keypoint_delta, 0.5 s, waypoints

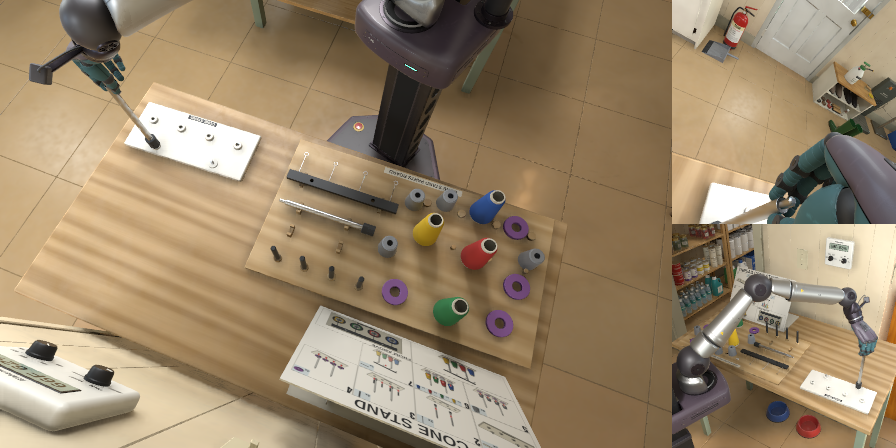R -435 633 514, 1 100 -1, -79 1 62, 5, tips 13 34 124, 21 57 126, 4 51 124, -12 49 122, -27 51 109. Base. Camera 871, 2 94 34, 100 -2 0

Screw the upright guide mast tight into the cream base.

R501500499505499495490499508t500495500i500506500m500505500r500505500l500505500 B500500501
